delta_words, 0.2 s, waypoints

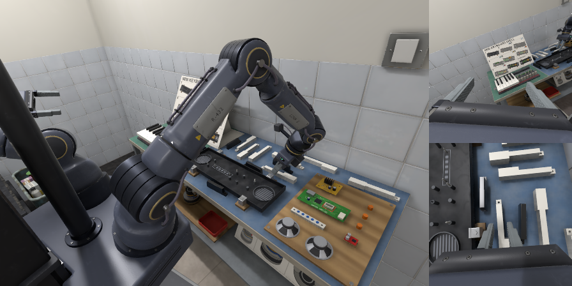R 186 523 659, -31 89 33, 73 0 68, 27. L -666 249 848, 84 22 49, 39 38 -84, 110. Base. Camera 546, -5 51 86, 100 10 0

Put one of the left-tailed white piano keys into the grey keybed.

R left 1 down 5 L right 0 B500500500
